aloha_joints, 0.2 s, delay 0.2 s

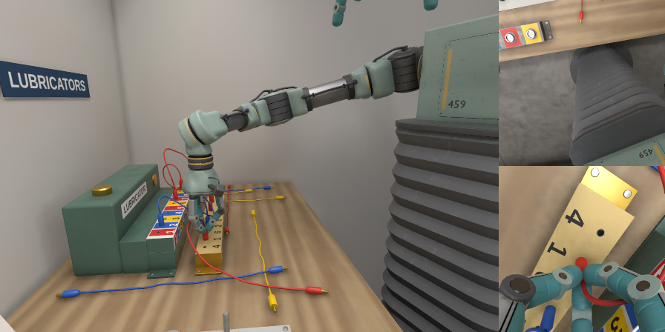R joints 72 36 -79 64 107 -100 79, 601 -305 77, 1 0 -100, 94 -35 1, 2, tips 0 -8 146, 9 5 146, -8 5 147. L joints 129 8 -84 85 -98 129 -53, 380 -22 519, 0 0 -100, 0 -100 0, 142, tips 0 82 147, 71 -41 147, -71 -41 147. Torso joints 478. Base. Camera 761 344 384, -39 -89 -23, -91 41 -3
[2.255, 0.148, -1.473, 1.487, -1.705, 2.249, -0.926, 1.00, 0.000, 0.082, 0.147, 0.071, -0.041, 0.147, -0.071, -0.041, 0.147, 1.252, 0.627, -1.374, 1.122, 1.876, -1.752, 1.375, 0.02, 0.000, -0.008, 0.146, 0.009, 0.005, 0.146, -0.008, 0.005, 0.147, 0.478, 0.000, 0.000, 0.000]

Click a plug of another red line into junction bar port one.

[2.252, 0.142, -1.484, 1.467, -1.708, 2.250, -0.945, 1.00, 0.000, 0.082, 0.147, 0.071, -0.041, 0.147, -0.071, -0.041, 0.147, 1.232, 0.607, -1.373, 1.077, 1.860, -1.732, 1.344, 0.00, 0.000, -0.002, 0.143, 0.001, 0.001, 0.142, 0.001, -0.001, 0.142, 0.478, 0.000, 0.000, 0.000]
